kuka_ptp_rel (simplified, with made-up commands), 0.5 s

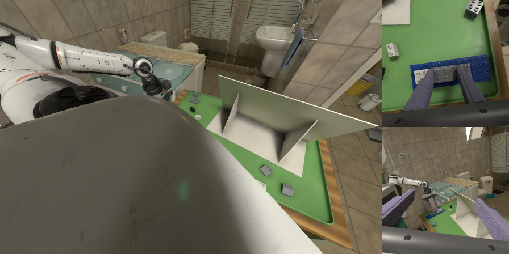R joints 55 51 -11 88 -40 88 -24, 435 -207 448, -3 100 -7, 94 1 -34, 128. L joints 72 122 -93 125 -74 59 -62, 240 445 56, 19 -28 -94, -84 -54 0, 47. Torso joints 394. Base. Head 59 50. Camera 110 66 499, 33 55 -77, 86 -52 0

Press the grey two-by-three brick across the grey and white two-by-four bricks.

R: PTP_REL {A1 0.28, A2 -0.18, A3 -0.25, A4 -0.12, A5 -0.19, A6 -0.04, A7 0.09}
L: PTP_REL {A1 -0.67, A2 -1.21, A3 -1.60, A4 -0.71, A5 -1.08, A6 -1.87, A7 0.03}
L: GRIP(36.7)
